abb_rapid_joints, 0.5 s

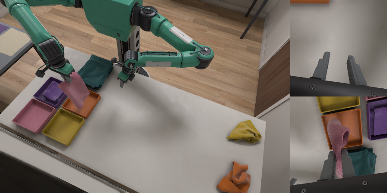R joints 117 9 -109 80 -62 82 -115, 607 34 311, 0 0 -100, 0 -100 0, 12. L joints 86 71 -86 135 86 -77 -34, 433 255 182, 15 -20 -97, -97 14 -18, 34. Torso joints 609. Base. Camera 937 576 1049, -47 -17 -86, -40 92 4
T_ROB_R: MoveAbsJ [116.9,8.9,-108.7,80.0,-61.5,81.8,-115.0], vmax, fine, tool0;
T_ROB_R: g_MoveTo 12.2;
T_ROB_L: MoveAbsJ [85.6,70.6,-85.8,135.3,86.1,-76.7,-34.1], vmax, fine, tool0;
T_ROB_L: g_MoveTo 34.2;
Set_torso [609.1];
Set_base [0.0,0.0,0.0];

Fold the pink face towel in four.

T_ROB_R: MoveAbsJ [115.3,14.1,-109.4,77.2,-63.5,83.7,-122.1], vmax, fine, tool0;
T_ROB_R: g_MoveTo 8.2;
